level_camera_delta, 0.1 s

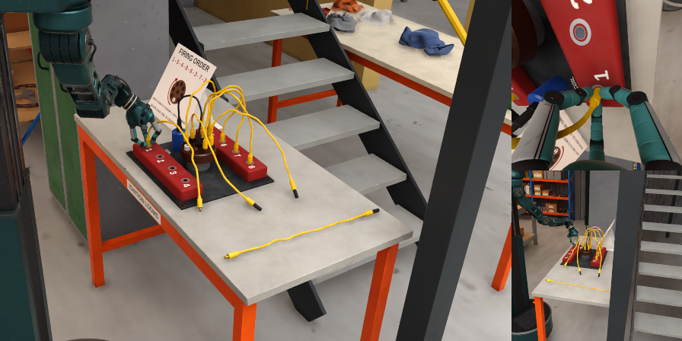R -318 1017 1943, 20 96 21, -97 16 20, 13, tips 0 -15 151, 12 7 151, -13 8 151. Base. Camera 1952, 3 50 87, 100 -6 0

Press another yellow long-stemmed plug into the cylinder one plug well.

R501500499500500500517t500491502i509505502m493504502 B500500500
